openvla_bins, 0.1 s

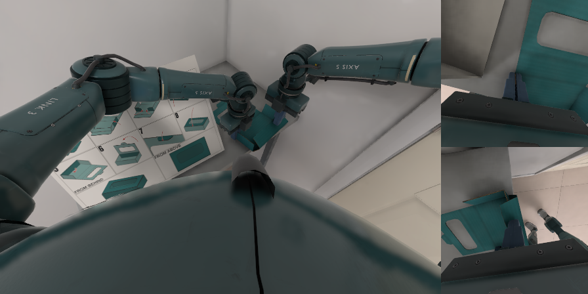R 189 -87 613, 0 55 83, 68 61 -40, 0. L 51 -41 649, -2 52 85, 72 -58 37, 2. Base. Head 7 57. Camera 1335, 0 -55 -84

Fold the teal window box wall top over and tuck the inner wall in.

125 126 131 128 127 128 0 128 128 128 128 128 128 0 128 128 128 128 128
